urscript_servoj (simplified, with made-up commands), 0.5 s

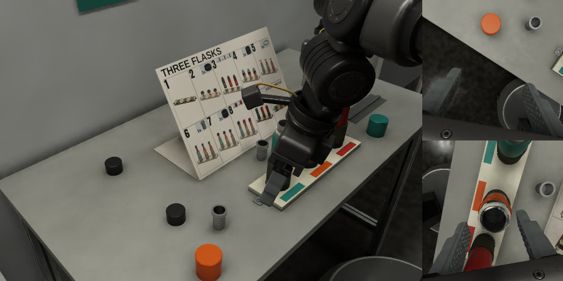R joints 108 11 -100 128 -64 4 -57, 376 -21 219, 2 20 -98, 100 -8 0, 56. L joints 132 62 -121 132 -73 5 -35, 442 376 272, 26 -6 -96, -21 -98 0, 74. Torso joints 759. Base. Camera 434 860 687, 18 -79 -58, -97 -23 0
right: servoj([1.8814, 0.1851, -1.7401, 2.2279, -1.1214, 0.0645, -0.9995])
right: rq_move(125)
left: servoj([2.2954, 1.0850, -2.1175, 2.2957, -1.2803, 0.0951, -0.6099])
left: rq_move(84)
set_torso([0.759])
set_base([0.000, 0.000, 0.0000])

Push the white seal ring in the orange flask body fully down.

right: servoj([1.8368, 0.1836, -1.7700, 2.1950, -1.1064, 0.0499, -1.1788])
set_base([0.000, 0.000, 0.0002])
